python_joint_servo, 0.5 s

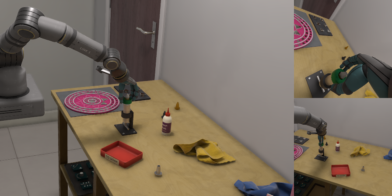R joints 83 49 63 104 -24 29 -41, 486 -181 936, -2 -1 -100, 93 36 -2, 46, tips 13 11 104, 20 69 105, 5 69 106. Torso joints 579. Base. Camera -109 -1623 1618, 39 83 -39, 91 -40 7
arm.servo_j([1.450, 0.848, 1.095, 1.818, -0.421, 0.505, -0.715])
arm.gripper.move(0.046)
arm.move_thumb(0.013, 0.011, 0.104)
arm.move_index(0.020, 0.069, 0.105)
arm.move_middle(0.005, 0.069, 0.106)
torso.move(0.579)
base.move(0.000, 0.000, 0.000)

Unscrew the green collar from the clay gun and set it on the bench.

arm.servo_j([0.631, 0.366, 0.211, 2.044, -0.416, 0.109, 0.344])
arm.move_thumb(0.014, 0.010, 0.104)
arm.move_index(0.020, 0.069, 0.106)
arm.move_middle(0.005, 0.070, 0.105)
